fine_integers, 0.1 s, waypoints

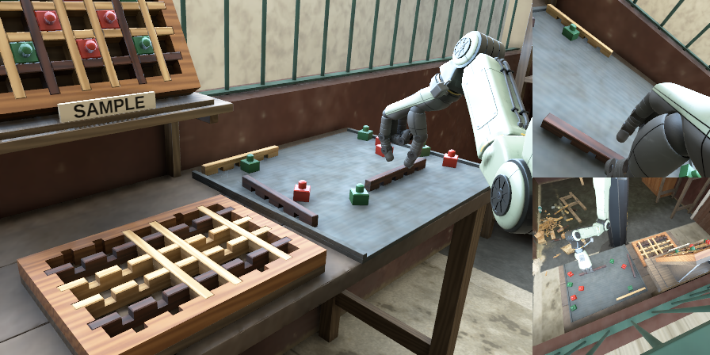R 583 -4 60, 0 0 -100, 85 52 0, 15, tips 19 32 149, 20 80 150, 8 52 89, -14 48 80. Base. Camera -332 433 393, 92 -14 -37, -15 -99 3
58331,-450,5964,-15345,-27373,25,1469,1938,3229,14869,2029,8002,14979,829,5214,8935,-1371,4829,7979,0,0,0

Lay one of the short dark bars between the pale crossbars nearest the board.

58302,-648,3564,-15353,-27395,36,408,1952,4046,14870,2157,7297,14990,824,5224,8957,-1386,4799,7910,36,-2,7
